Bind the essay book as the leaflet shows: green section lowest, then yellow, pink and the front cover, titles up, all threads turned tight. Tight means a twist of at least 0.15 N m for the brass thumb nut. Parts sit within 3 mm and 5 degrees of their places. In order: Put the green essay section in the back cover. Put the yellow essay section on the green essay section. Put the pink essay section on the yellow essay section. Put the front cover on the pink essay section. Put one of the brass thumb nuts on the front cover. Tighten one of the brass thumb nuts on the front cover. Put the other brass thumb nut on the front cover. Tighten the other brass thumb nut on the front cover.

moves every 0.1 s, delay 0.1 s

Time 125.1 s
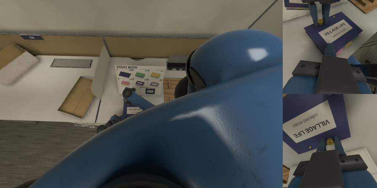C566 R474713319500600500400500509030e540649275 L464711292559556558570501429000e459645191 E466566

R500500500500451500469
R500500500500470500500
R500500500500489500500
hold
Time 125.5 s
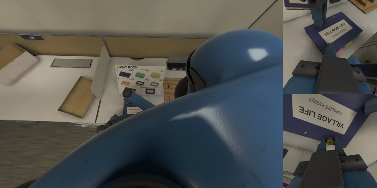C566 R474713319500600500416500446028e540649275 L464711292559556558570501429000e459645191 E466566

hold
hold
hold
R500500500500523500500
R500500500500545500500
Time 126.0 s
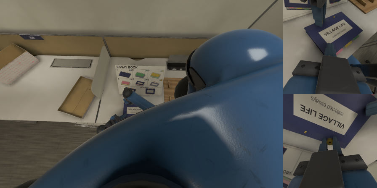C566 R474713319500600500415500448021e540649275 L464711292559556558570501429000e459645191 E466566

R500500501500552500500
R500500501500553500500
R500500501500553500500
R500500501500553500500
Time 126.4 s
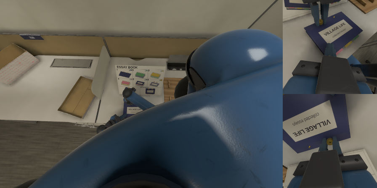C566 R474713319500600500403500525020e540649275 L464711292559556558570501429000e459645191 E466566

R500500500500553500500
R500500500500553500500
R500500500500553500500
R500500500500553500500
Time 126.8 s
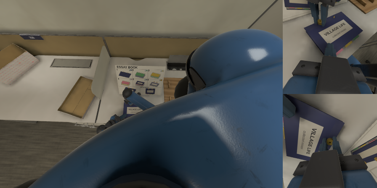C567 R474713319500600500451500587020e540649275 L464711292559556558570501429000e459645191 E466566

R500500500500553500500
R500500500500553500500
R500500500500553500500
R500500500500553500500
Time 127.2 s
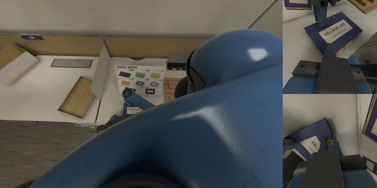C567 R474713319500600500530500595020e540649275 L464711292559556558570501429000e459645191 E466566

R500500500500553500500
R500500500500554500500
R500500500500553500500
R500500500500553500500
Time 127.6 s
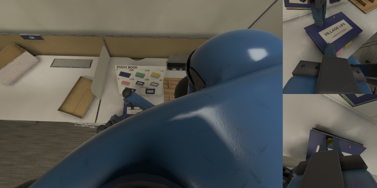C567 R474713319500600500590500543020e540649275 L464711292559556558570501429000e459645191 E466566

R500500500500553501500
R500500500500553501500
R500500500500553500500
R500500500500554500500
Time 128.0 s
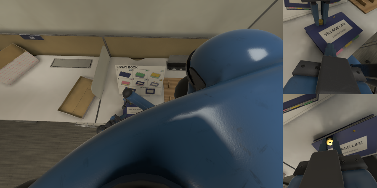C566 R474713319500600500594500465020e540649275 L464711292559556558570501429000e459645191 E466566

R500500500500554500500
R499500500500553500500
R499500500500553500500
R499500500500553500500
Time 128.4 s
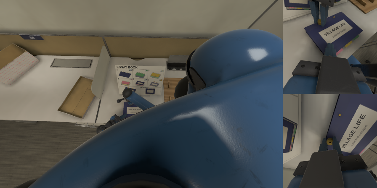C566 R474713319500600500539500408020e540649275 L464711292559556558570501429000e459645191 E466566

R499500500500553500500
R499500500500550500510
R500500500500531500500
R500500500500511500500
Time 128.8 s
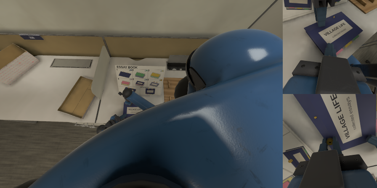C566 R474713319500600500466500406020e540649275 L464711292559556558570501429000e459645191 E466566

hold
hold
hold
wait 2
R499500501500479500500
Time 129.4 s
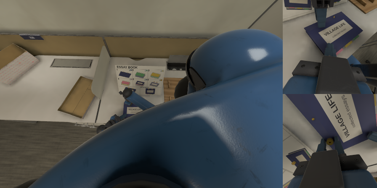C566 R474713319500600500462500407030e540649275 L464711292559556558570501429000e459645191 E466566

R499500500500457500500
R500500500500450500500
R500500500500449500500
R500500501500449500500
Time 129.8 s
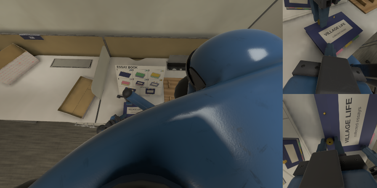C566 R474713319500600500513500401030e540649275 L464711292559556558570501429000e459645191 E466566

R500500500500449500500
R500500500500449500500
R500500500500449500500
R500500501500449500500
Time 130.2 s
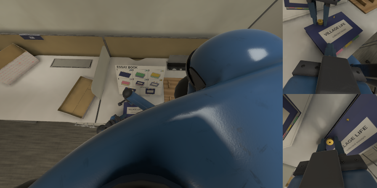C566 R474713319500600500579500439030e540649275 L464711292559556558570501429000e459645191 E466566

R500500501500449500500
R499500500500449500500
R499500500500449499500
R500500500500449499500
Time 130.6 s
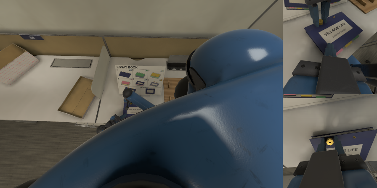C566 R474713319499600500599501513030e540649275 L464711292559556558570501429000e459645191 E466566

R500500500500449500500
R500500500500449500500
R500500501500449500500
R500500501500449500500
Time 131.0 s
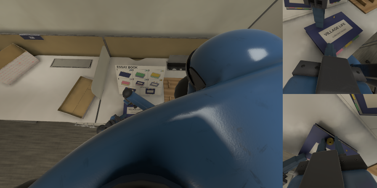C566 R474713319500600500561500579030e540649275 L464711292559556558570501429000e459645191 E466566

R500500500500450499500
R499500500500449499500
R499500500500449500500
R500500500500449500500
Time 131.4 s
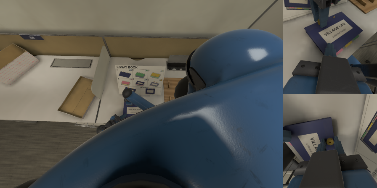C566 R474713319500600500487500599030e540649275 L464711292559556558570501429000e459645191 E466566

R500500501500452500470
R500500501500471500500
R500500500500490500500
R500500500
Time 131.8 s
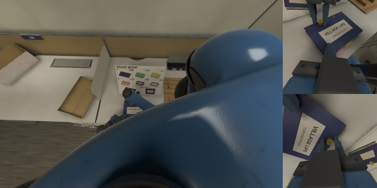C566 R474713319500600500431500572030e540649275 L464711292559556558570501429000e459645191 E466566

hold
hold
hold
hold
R500500501500522500500
